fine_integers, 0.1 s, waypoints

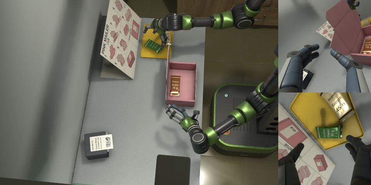R 653 -174 95, 25 0 -97, -84 50 -21, 112, tips 0 -65 145, 12 64 147, -12 64 147. L 524 292 207, 75 -66 -2, -47 -52 -71, 29, tips 0 24 145, 12 -23 147, -12 -22 146. Base. Camera 518 962 1831, 10 -41 -91, -99 -10 -6
65339,-17377,9521,-14607,25234,-1801,11157,0,-6502,14532,1151,6374,14665,-1152,6356,14669,52372,29167,20678,-16093,15153,-21588,2914,0,2400,14534,1151,-2254,14658,-1152,-2193,14630,0,0,0

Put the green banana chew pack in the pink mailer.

65459,-16985,6435,-15648,26074,-852,10582,0,-6204,14582,1151,6126,14715,-1151,6157,14719,52374,29231,20656,-16091,15153,-21586,2973,0,2515,14567,1151,-2211,14668,-1151,-2180,14620,-14,50,1
